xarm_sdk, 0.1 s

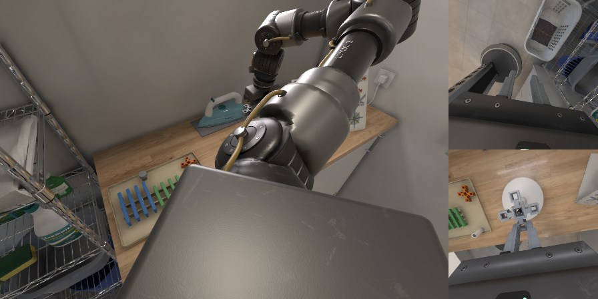R 131 -713 1169, 7 -7 -100, -66 -76 0, 16. L 372 189 1025, 0 0 -100, 87 -50 0, 32. Head -74 46. Camera 72 -78 1626, 19 -67 -72, -96 -28 0
right.set_servo_cartesian([131.0, -713.2, 1169.2, 179.9, -5.7, -40.9])
right.set_gripper_position(122)
left.set_servo_cartesian([371.7, 188.8, 1024.5, -179.9, 0.0, 60.1])
left.set_gripper_position(245)
head.move(-74.0, 45.9)

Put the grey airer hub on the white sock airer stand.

right.set_servo_cartesian([130.9, -712.5, 1163.0, 179.9, -5.7, -40.9])
right.set_gripper_position(0)
left.set_servo_cartesian([371.7, 189.0, 1024.5, -179.9, 0.0, 60.2])
head.move(-73.9, 45.9)
